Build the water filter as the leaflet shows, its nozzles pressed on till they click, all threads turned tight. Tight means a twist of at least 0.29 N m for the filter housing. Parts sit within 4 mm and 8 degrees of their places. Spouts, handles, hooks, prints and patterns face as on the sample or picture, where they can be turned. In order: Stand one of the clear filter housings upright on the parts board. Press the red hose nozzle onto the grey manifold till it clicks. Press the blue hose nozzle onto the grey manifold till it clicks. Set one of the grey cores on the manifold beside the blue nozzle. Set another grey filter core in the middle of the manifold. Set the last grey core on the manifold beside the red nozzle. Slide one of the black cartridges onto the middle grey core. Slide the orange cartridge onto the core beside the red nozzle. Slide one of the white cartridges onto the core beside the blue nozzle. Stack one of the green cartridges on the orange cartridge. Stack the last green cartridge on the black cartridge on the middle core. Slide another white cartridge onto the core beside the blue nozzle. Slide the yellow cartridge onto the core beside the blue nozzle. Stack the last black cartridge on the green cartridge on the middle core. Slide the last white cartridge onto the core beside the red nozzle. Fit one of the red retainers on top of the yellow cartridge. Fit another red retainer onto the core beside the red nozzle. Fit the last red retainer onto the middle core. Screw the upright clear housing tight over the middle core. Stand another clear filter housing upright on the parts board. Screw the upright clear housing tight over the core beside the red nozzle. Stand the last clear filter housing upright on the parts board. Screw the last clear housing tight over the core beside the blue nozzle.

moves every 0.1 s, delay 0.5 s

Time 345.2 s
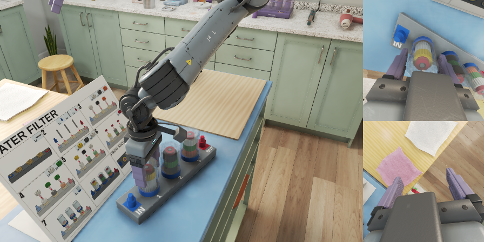C535 R378574534456588480457500590094e474565581 L474639386500600500516500599065e532540428

L500501500499447499500
L499500500500447500500
L500500500500447500500
L500500500499447500500
L500500500499448500500
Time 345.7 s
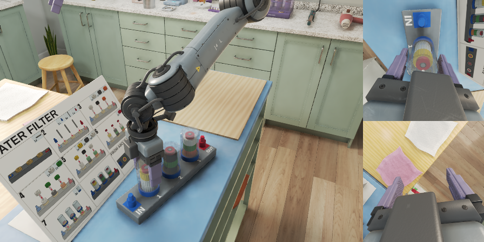C535 R378574534456588480457500590094e474565581 L475639386501600501424500566065e534546435

L500500500499448500500
L500500500500447499500
L500500500500447499500
L499500499499448500500
L500500500499447500500
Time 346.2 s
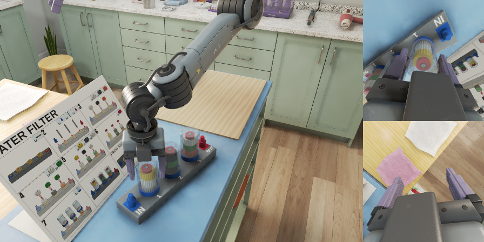C535 R378574534456588480457500590094e474565582 L475639386500600501402500480065e533551443

L500500500499447499500
L499499499499447499500
L499499499500448499500
L500500501500448499500e485494502
L500500500499447499500
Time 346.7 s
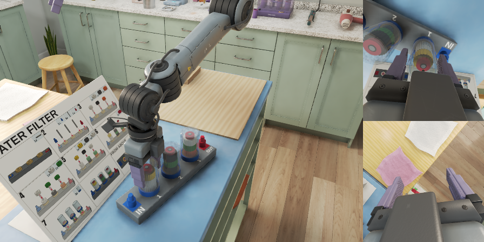C535 R378574534456588480457500590094e474565582 L475639386500600501475501403065e528554452

L501501500499447500500
L500500499500447500500
L500500499500447499500e476480491
L500499499500448499500e473473487
L499499501500456499500e477475487
